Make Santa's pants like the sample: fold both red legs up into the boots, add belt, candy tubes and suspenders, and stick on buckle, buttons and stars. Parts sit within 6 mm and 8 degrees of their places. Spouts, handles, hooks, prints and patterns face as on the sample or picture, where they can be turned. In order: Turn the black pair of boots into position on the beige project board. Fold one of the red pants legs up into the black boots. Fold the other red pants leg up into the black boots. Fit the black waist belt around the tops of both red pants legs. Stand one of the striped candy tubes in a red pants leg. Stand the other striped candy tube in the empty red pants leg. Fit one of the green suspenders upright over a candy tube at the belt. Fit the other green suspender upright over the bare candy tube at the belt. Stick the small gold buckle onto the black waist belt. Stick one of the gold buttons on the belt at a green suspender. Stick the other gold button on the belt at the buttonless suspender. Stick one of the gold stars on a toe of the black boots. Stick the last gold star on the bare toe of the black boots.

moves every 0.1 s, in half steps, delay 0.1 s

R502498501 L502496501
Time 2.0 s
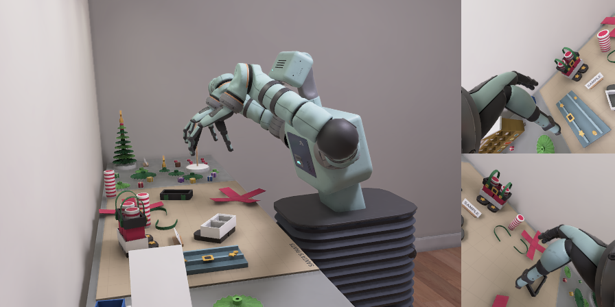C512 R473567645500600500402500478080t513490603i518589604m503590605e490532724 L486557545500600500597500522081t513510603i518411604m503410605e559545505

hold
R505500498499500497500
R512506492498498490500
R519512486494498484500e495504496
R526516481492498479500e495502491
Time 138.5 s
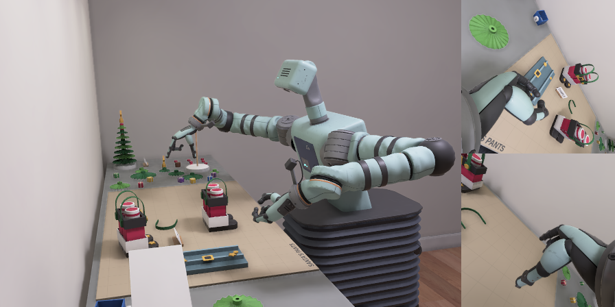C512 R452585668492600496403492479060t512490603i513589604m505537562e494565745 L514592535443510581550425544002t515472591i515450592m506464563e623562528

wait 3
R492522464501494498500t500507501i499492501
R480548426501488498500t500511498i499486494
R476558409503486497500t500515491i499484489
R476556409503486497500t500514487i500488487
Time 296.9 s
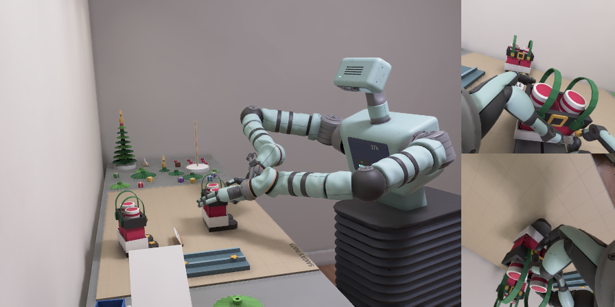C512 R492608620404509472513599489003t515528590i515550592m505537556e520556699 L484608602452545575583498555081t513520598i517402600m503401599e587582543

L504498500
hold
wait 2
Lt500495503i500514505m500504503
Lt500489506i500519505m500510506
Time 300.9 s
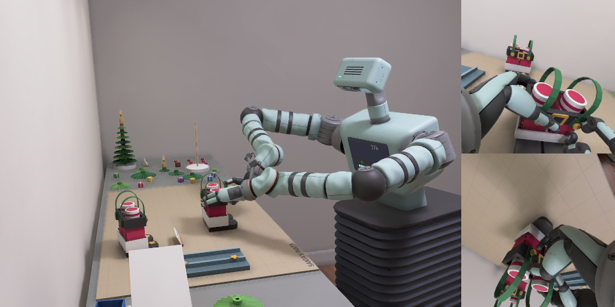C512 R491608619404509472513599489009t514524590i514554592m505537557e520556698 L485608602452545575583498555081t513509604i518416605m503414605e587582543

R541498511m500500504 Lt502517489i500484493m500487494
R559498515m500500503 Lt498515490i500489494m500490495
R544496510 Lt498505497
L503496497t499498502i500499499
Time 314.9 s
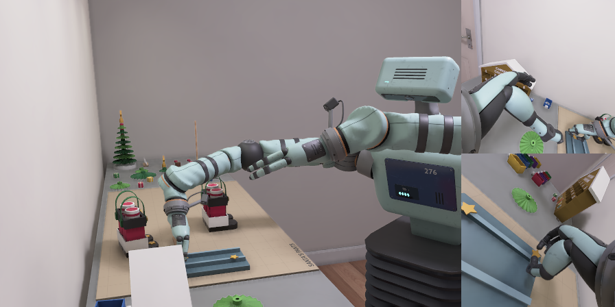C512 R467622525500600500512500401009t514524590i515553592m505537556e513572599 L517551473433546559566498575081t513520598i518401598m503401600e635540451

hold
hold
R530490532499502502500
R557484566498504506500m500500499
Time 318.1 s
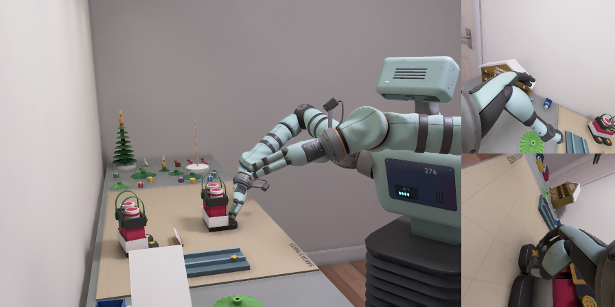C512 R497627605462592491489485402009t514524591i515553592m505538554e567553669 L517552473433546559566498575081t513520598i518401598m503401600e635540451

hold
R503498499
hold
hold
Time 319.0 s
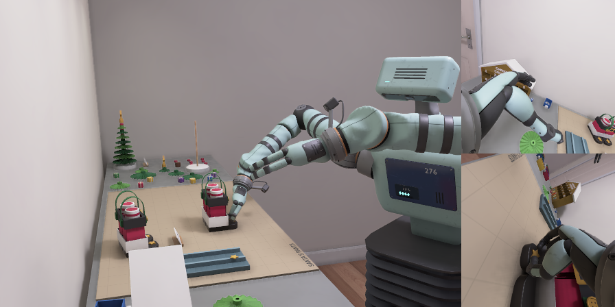C512 R497627605462592491489485402010t514523591i515553592m505538554e566554669 L518551473433546559566498575081t513520598i518401598m503401600e635540451

Rt500496500i500506500m500500501
Ri499506500m500499504
Rm500499506
Rm500499506
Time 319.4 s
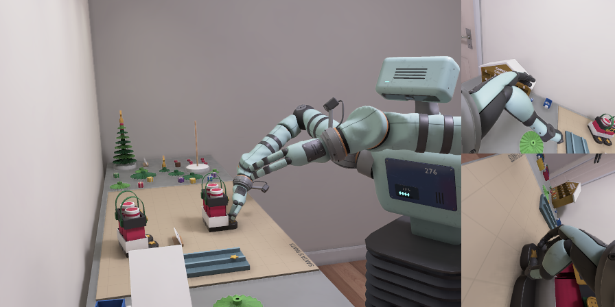C512 R497627605462592491489485402016t514519590i514559592m505537558e566554669 L518551473433546559566498575081t513520598i518401598m503401600e635540451

R502494501
R504488502m500500502
R507486505
R505488513
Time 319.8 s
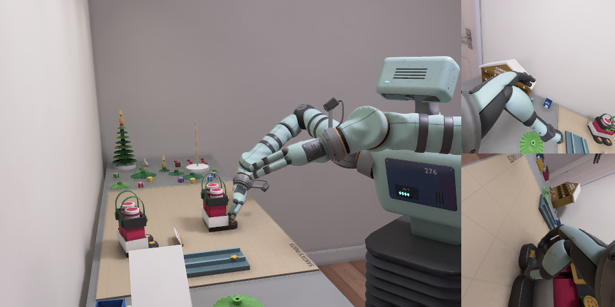C512 R497626606462592491489485402016t514519590i514560592m505536562e568553669 L518551473433546559566498575081t513520598i518401598m503401600e635540451

R502492520m500500501
R500494526
R499496523
hold
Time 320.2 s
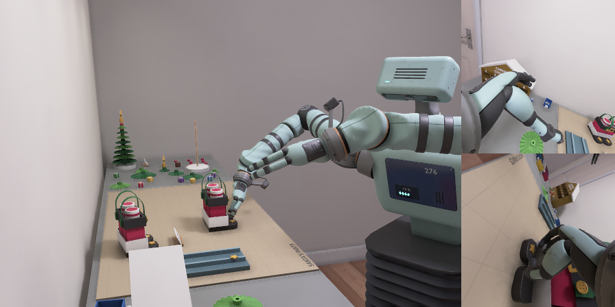C512 R497625611462592491489485402016t514519590i514560592m505536562e571555670 L518551473433546559566498575081t513520598i518401598m503401600e635540451

hold
hold
hold
hold
R503504499
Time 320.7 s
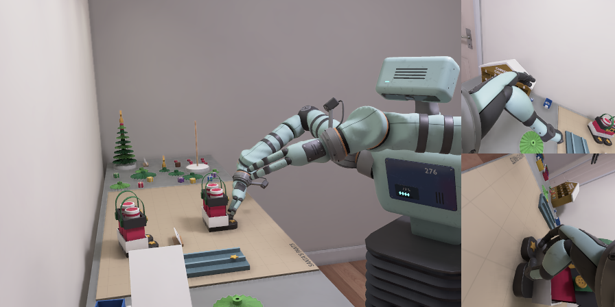C512 R497625611462592491489485402016t514519591i514560592m505536563e571555670 L518552473433546559566498575081t513520598i518401598m503401600e635540451

R501514498
R500512500
R502506501
R504498502
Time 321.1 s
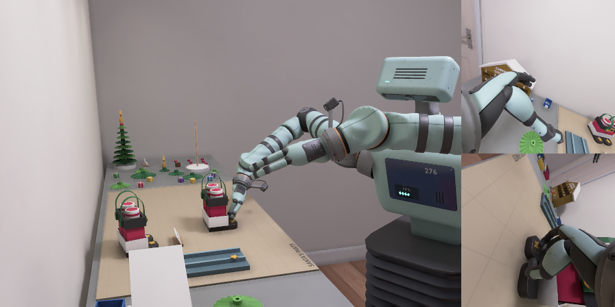C512 R497628611462592491488485402016t514519590i514560592m505536563e570556670 L518551473433546559566498575081t513520598i518401598m503401600e635540451

R508490501
R514474504i500500499
R520462504e518476499
R514472502
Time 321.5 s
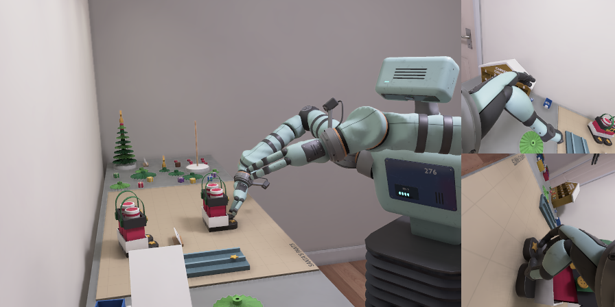C512 R499623611462592491488486402016t514519590i514560591m505536563e573553670 L518551473433546559566498575081t513520598i518401598m503401600e635540451

hold
R502496501i500500501
hold
R503492497
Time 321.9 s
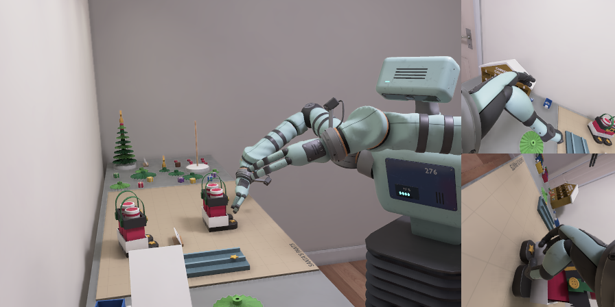C512 R499623611462592491488485402016t514519590i514560592m505536563e574553670 L517552473433546559566498575081t513520598i518401598m503401600e635540451

R514472478502496494500
R527458457505492489500
R544468434506492487500
R554486414504492486500
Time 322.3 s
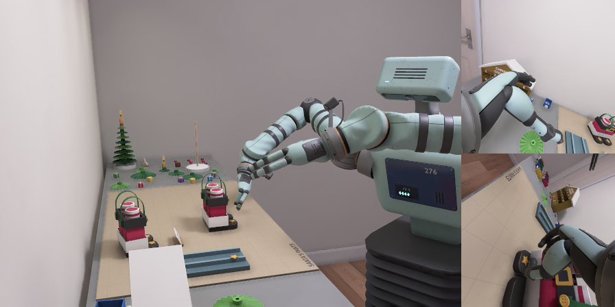C512 R505617603469595492492489401016t514519590i514560592m505536563e571545667 L518551473433546559566498575081t513520598i518401598m503401600e635540451

R556496406504490486500
R554498406504490486500
R542496407506490487500
R524496404504490486500
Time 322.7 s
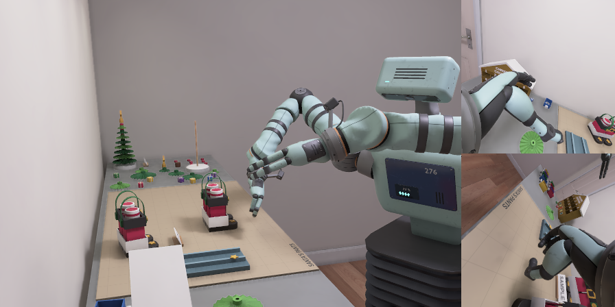C512 R516617582479598495498494400016t514519590i514560592m505536563e558536659 L518551473433546559566498575081t513520598i518401598m503401600e635540451

R500498400504490486500
R475498400504492486500
R460500400503492488500
R453502401502492490500
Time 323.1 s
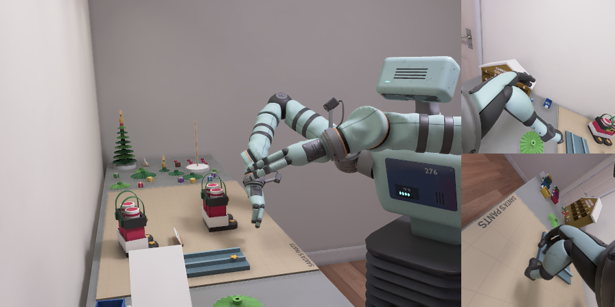C512 R511618558491600498506498400016t514519590i514560592m505536563e537546648 L517552473433546559566498576081t513520598i518401598m503401600e635540451

R448506404502494490500
R448510404503494493500
R448510404503494493500
R452510410502494494500
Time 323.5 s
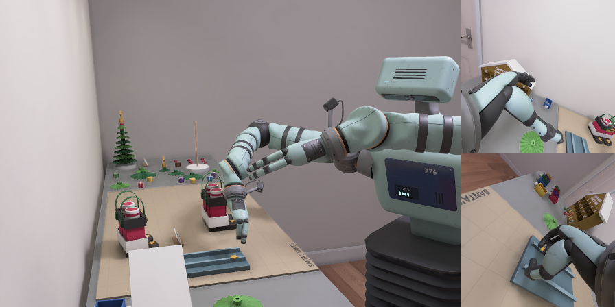C512 R499621537500600500510500401016t514519590i514560592m505536563e520566631 L517552473433546559566498576081t513520598i518401598m503401600e635540451

R472504444501496498500
R490498483
hold
hold
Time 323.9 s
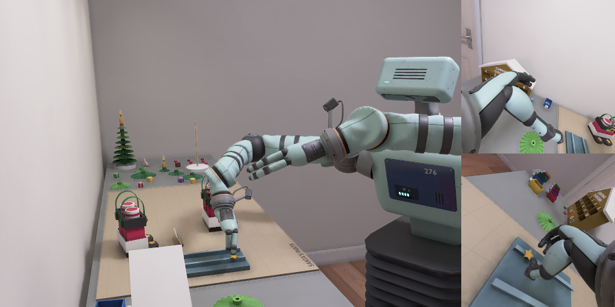C512 R497622532500600500511500401016t514519590i514560592m505536563e517571624 L518551473433546559566498575081t513520598i518401598m503401600e635540451

hold
hold
hold
hold
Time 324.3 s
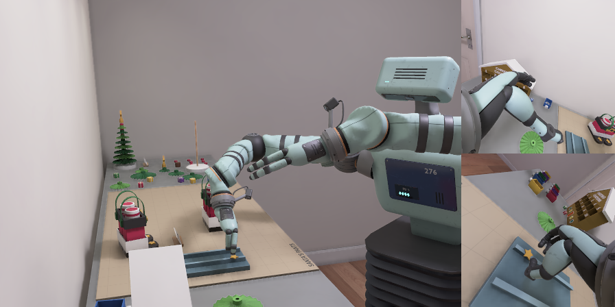C512 R496622532500600500511500401016t514519590i514560592m505536563e517571623 L518551473433546559566498575081t513520598i518401598m503401600e635540451

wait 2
R509504499
R513512499
R512512498
R507510499
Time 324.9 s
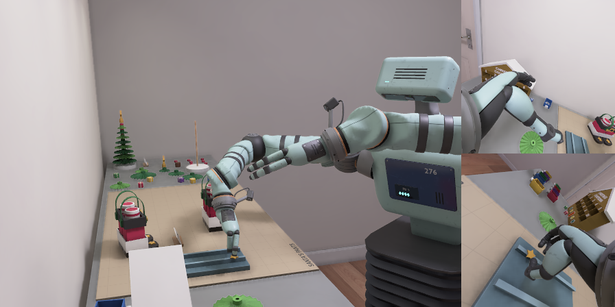C512 R498624532500600500511500401016t514519590i514560592m505536563e517571624 L518551473433546559566498575081t513520598i518401598m503401600e635540451

R504510502
R502508501
hold
hold
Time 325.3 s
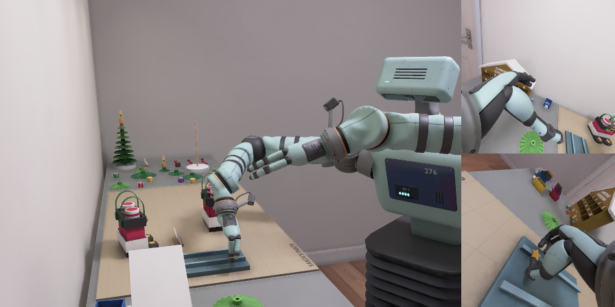C512 R498627532500600500511500401016t514519590i514560592m505536563e517572624 L518551473433546559566498575081t513520598i518401598m503401600e635540451

hold
Rt500505500i500495500
hold
Ri501495500
Ri501494500
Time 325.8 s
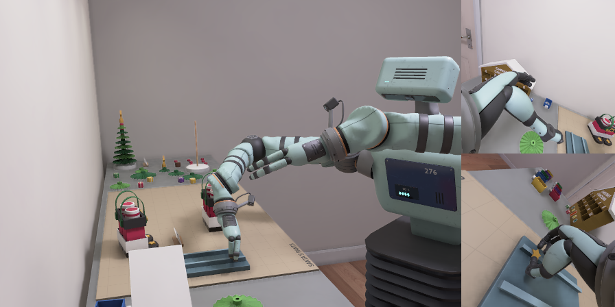C512 R498627532500600500511500401010t514523591i515555592m505536563e517572624 L518551473433546559566498575081t513520598i518401598m503401600e635540451

Rt500497500i501495500
Rt500498500i500499499
R504498502t500500499i500498498m500500499
Rt500503499i500497498m500500497
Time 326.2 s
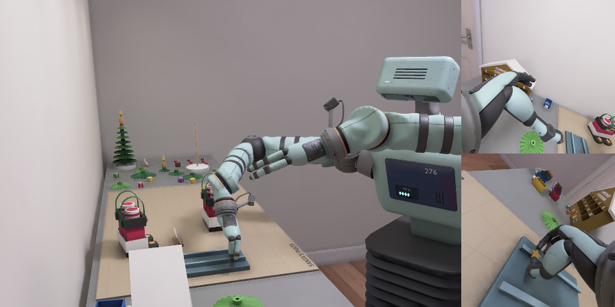C512 R498627532500600500511500401010t514522590i515553592m505536562e517572624 L518552473433546559566498575081t513520598i518401598m503401600e635540451

Ri501496498
Rt501503499m500500497
Ri501495498m500500497
R502496501501498498500t500502499
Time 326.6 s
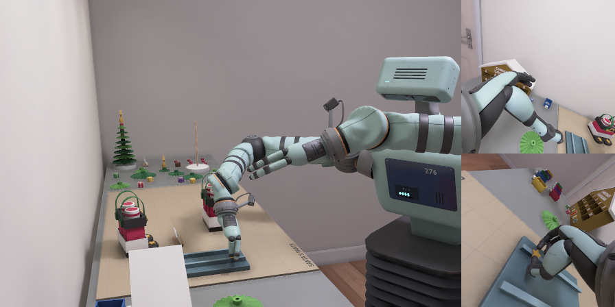C512 R498626532500600500511500401009t514524590i515554592m505536559e517572624 L518551473433546559566498575081t513520598i518401598m503401600e635540451

Rm500500497
hold
hold
R503496499t500501499i501496499m500501498
R503492499i500497499m500501500
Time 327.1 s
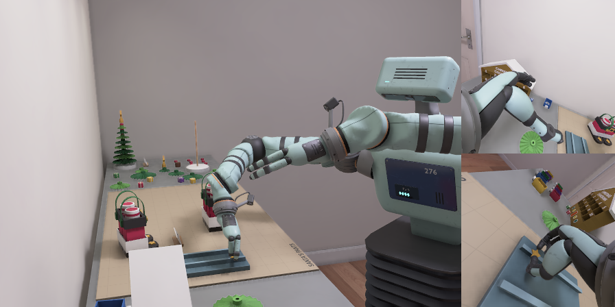C512 R498626532501600500512500401009t515524590i515553592m505537556e517572623 L518551473433546559566498575081t513520598i518401598m503401600e635540451

R504490502
R504484502m500500502
R502478501
R503480499
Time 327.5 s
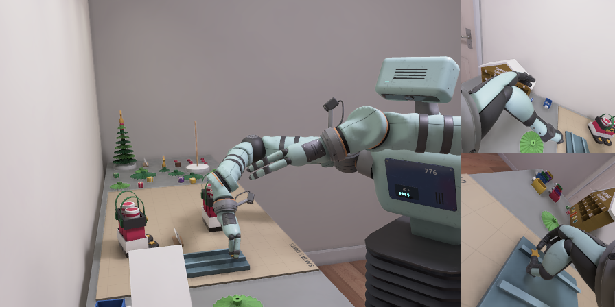C512 R498624532501600500512500401009t515524590i515553592m505537556e517571624 L518551473433546559566498575081t513520598i518401598m503401600e635540451

R503488499
hold
hold
hold
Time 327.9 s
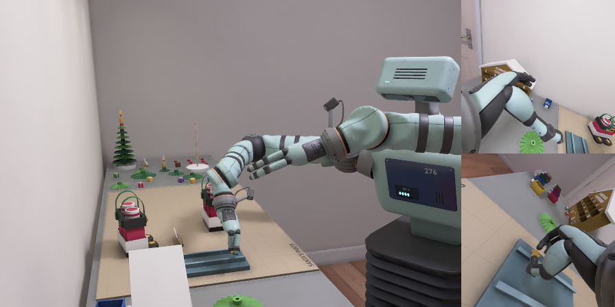C512 R498623532501600500512500401009t515524590i515553592m505537557e517571623 L518551473433546559566498575081t513520598i518401598m503401600e635540451

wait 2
Re500530496
Re501550498
Re502558494
Re503560493
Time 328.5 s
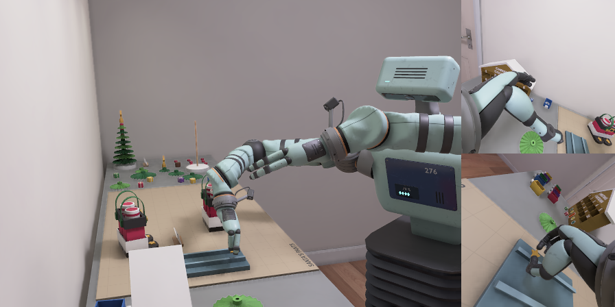C512 R498622532501600500512500401009t515524590i515553592m505537557e517579624 L518551473433546559566498575081t513520598i518401598m503401600e635540451

Re506562487
Re506562485
hold
Re501518492
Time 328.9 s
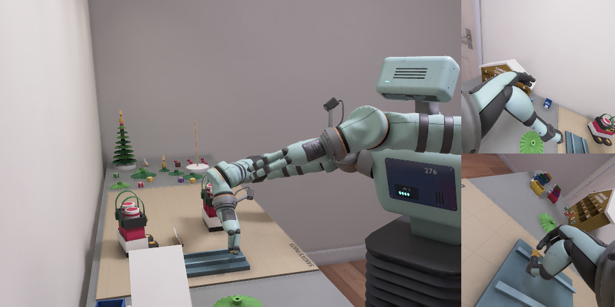C512 R498623532501600500512500401009t515524590i515553592m505537557e519589622 L517552473433546559566498575081t513520598i518401598m503401600e635540451

hold
hold
R513474525499506508500
R525456552496510514500
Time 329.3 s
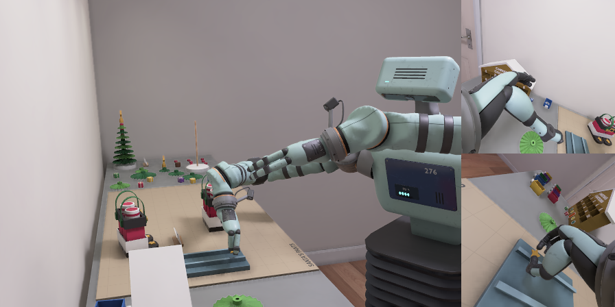C512 R499621534498600500510500401009t515524590i515553592m505537557e519588625 L517552473433546559566498575081t513520598i518401598m503401600e635540451

R536466579495508511500
R543486597496506509500
R547496599497506507500t499501499i501496498e560454602
R547498594497506507500e568502590
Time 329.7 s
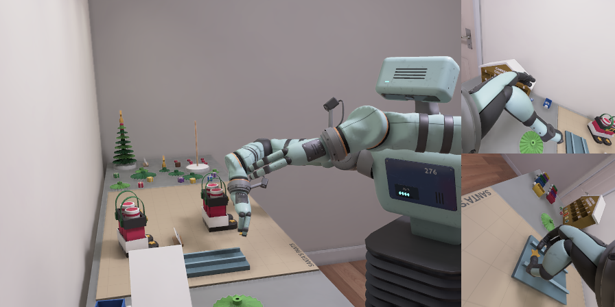C512 R508617555489599496504497400009t514523590i515553592m505537557e530576647 L518551473433546559566498575081t513520598i518401598m503401600e635540451

R543498597497506507500t499502499i501495498m500500499e578542586
R541498602499506508500m500500498e590562580
R531498605498508510500e599554573
R516498605498508510500e598540560
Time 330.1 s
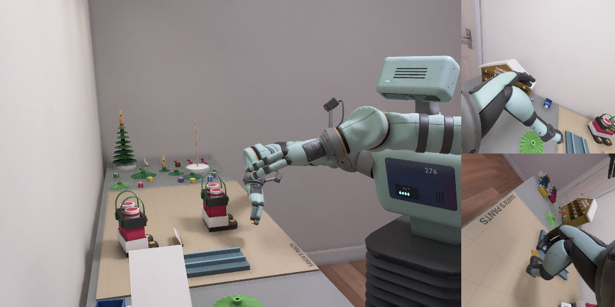C512 R515617577482598494499493400009t514523591i515553592m505537555e550588665 L518551473433546559566498575081t513520598i518401598m503401600e635540451

R500496602498508510500m500500499
R483498599498508510500
R468498599498508510500
R455498600497508512500
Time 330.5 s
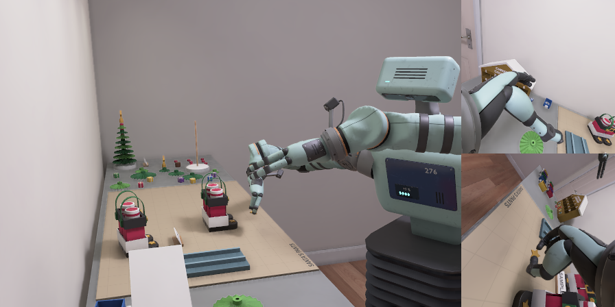C512 R511617596475596492495491401009t514523591i515553592m506537554e569595673 L518551473433546559566498575081t513520598i518401598m503401600e635540451

R448498600497510512500
R449500598497510512500
R458518582496510514500
R469540561496510514500e525554482
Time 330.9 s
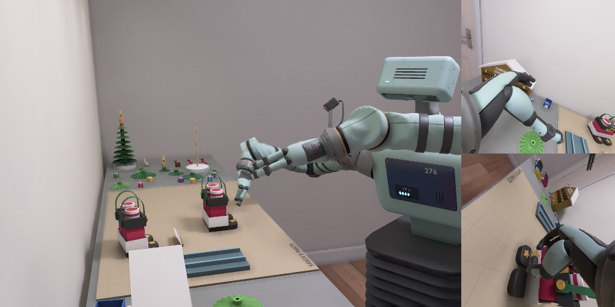C512 R500618616465593491489487401009t514523591i515553592m506537554e578601673 L518551473433546559566498575081t513520598i518401598m503401600e635540451

R483532534499508508500e514544482
R495512511e503516493
Ri501496498
Rt500501499i500497499
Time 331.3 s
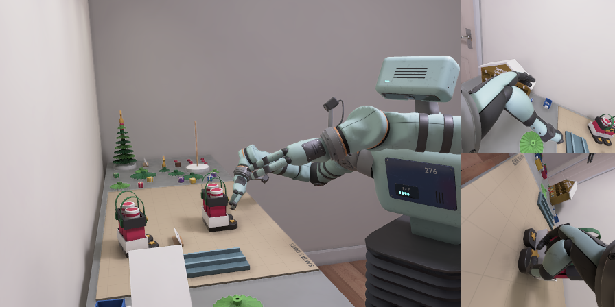C512 R498623620462592492486486402009t514523591i515553592m506537554e580607671 L518552473433546559566498575081t513520598i518401598m503401600e635540451

Rm500500501
Rm500500502
hold
hold
hold
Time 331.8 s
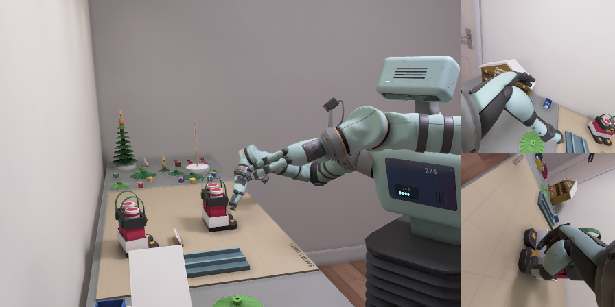C512 R498623620462592492486486402009t514523591i515553592m505537556e580607671 L518551473433546559566498575081t513520598i518401598m503401600e635540451

hold
R502496501499500502500
hold
R500496500
hold
R502496501
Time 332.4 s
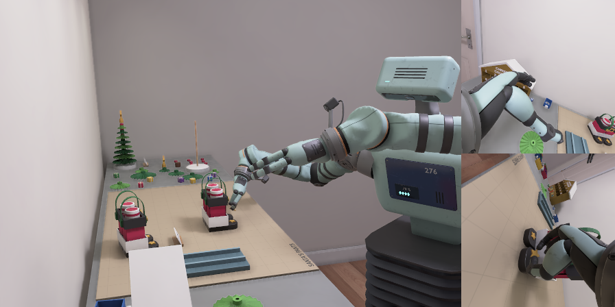C512 R497623620461592491486485402009t514523591i515553592m505537556e580607671 L518551473433546559566498575081t513520598i518401598m503401600e635540451

hold
R494502498
R483508495500502500500
R481510494
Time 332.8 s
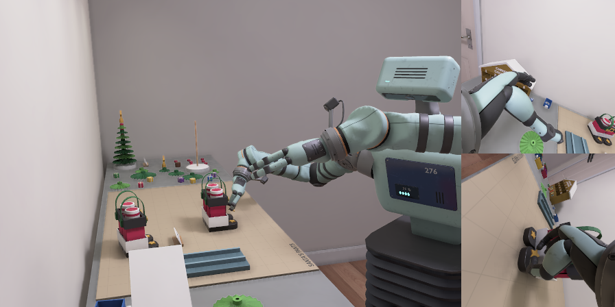C512 R495624620461592492486485402009t514523591i515553592m505537556e578608670 L518551473433546559566498575081t513520598i518401598m503401600e635540451

R486510496499502502500
R494506498
R500504500
R502502501
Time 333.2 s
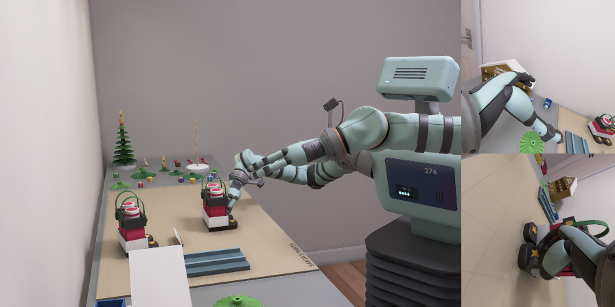C512 R493627619461592492485485402009t514523591i515553592m505537556e577609669 L518551473433546559566498575081t513520598i518401598m503401600e635540451

hold
R503496499
hold
hold
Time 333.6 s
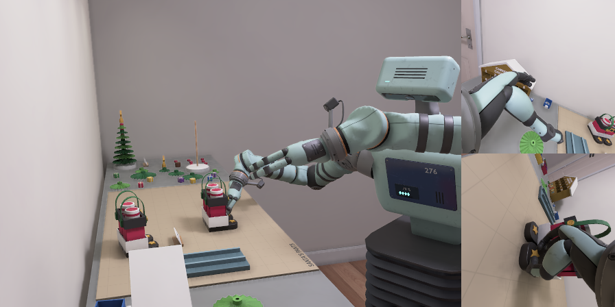C512 R493627619461592492485485402009t514523591i515553592m505537556e577610669 L518552473433546559566498575081t513520598i518401598m503401600e635540451

Ri500498499m500500501
Ri500499500
Rt500499500i500501500m500500499
Rm500500499
Rt500497500i500502500
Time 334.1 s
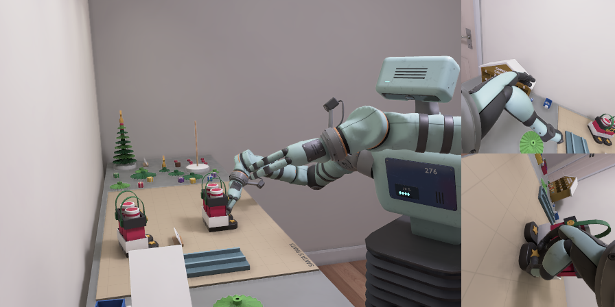C512 R493627619461592492485485402010t514523590i515553592m505537556e577610669 L518551473433546559566498575081t513520598i518401598m503401600e635540451

Rt499495500i499507499m500500502
Rt500497500i499506500m500499504
Rt500498500m500500505
Rm500500504
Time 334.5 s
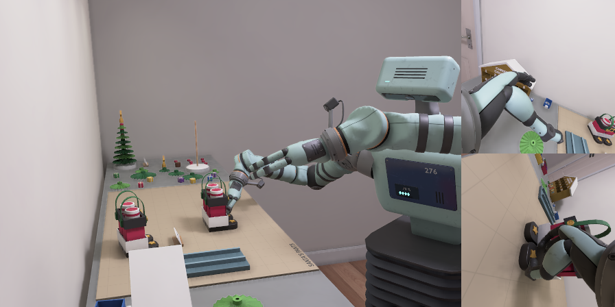C512 R493627619461592492485485402016t514519590i514559592m505536559e577610669 L518551473433546559566498575081t513520598i518401598m503401600e635540451

R504492502
R506488502m500500502
R506488507
R505490513
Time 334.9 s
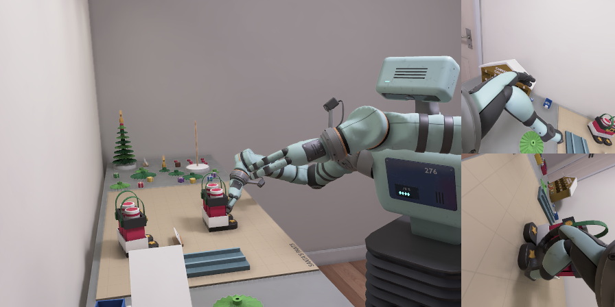C512 R493625620461592492485485402017t514519590i514560592m505537562e577609670 L518552473433546559566498575081t513520598i518401598m503401600e635540451

R503492523
R501496529
R500498520
R501496507
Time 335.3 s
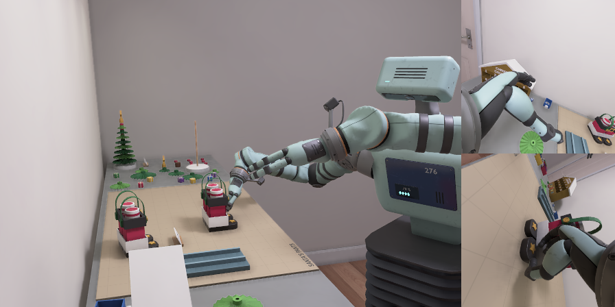C512 R493625625461592491485485402016t514519590i514560592m505537562e579608670 L518551473433546559566498575081t513520598i518401598m503401600e635540451

hold
hold
hold
R500506500
R497514501
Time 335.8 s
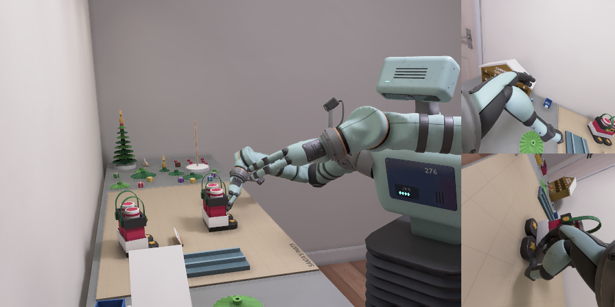C512 R493626625461592492485485402016t514519590i514560592m505537562e579608670 L518551473433546559566498575081t513520598i518401598m503401600e635540451

R498512499
R501506498
R504498500
R507490503
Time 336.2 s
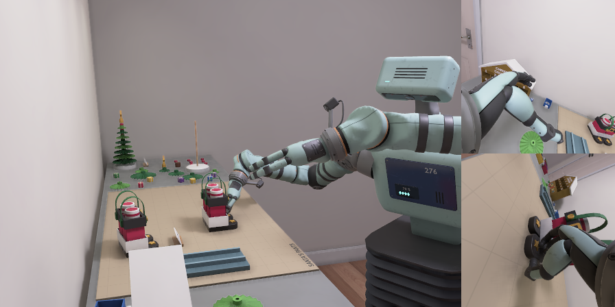C512 R493628625461592492485485402017t514519590i514560592m505537562e579609669 L518551473433546559566498575081t513520598i518401598m503401600e635540451

R512476507
R518460514
R520448539
R518442564
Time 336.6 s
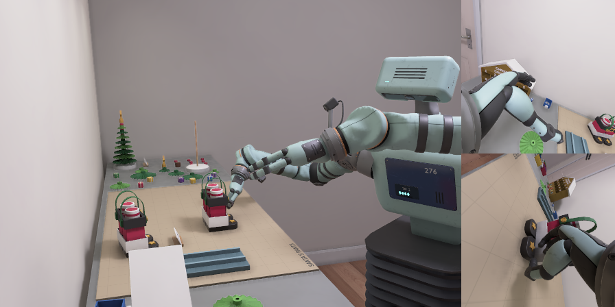C512 R496621629461592492485485402017t514519590i514560592m505537562e581605673 L518552473433546559566498575081t513520598i518401598m503401600e635540451

R514440578
R512444579
R509464550
R504486517
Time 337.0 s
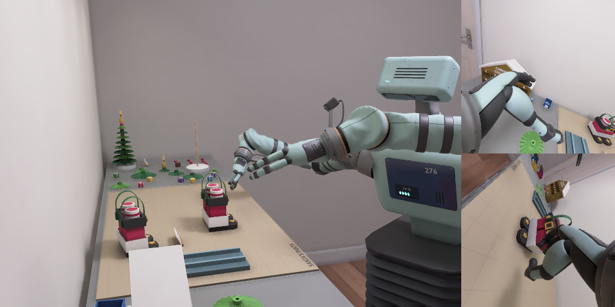C512 R498610644461592491485484402017t514519590i514560592m505537562e584597676 L518551473433546559566498575081t513520598i518401598m503401600e635540451

hold
hold
hold
hold
R504498500
